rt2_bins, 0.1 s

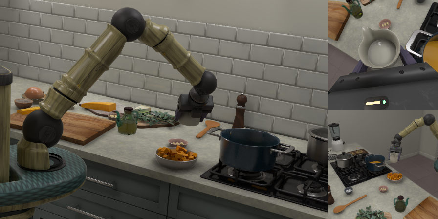R 610 25 1089, 28 64 -71, 91 -41 0, 77. Camera -531 -1431 1595, 56 79 -25, 83 -56 9

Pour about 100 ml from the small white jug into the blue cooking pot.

0 139 112 130 123 128 123 100
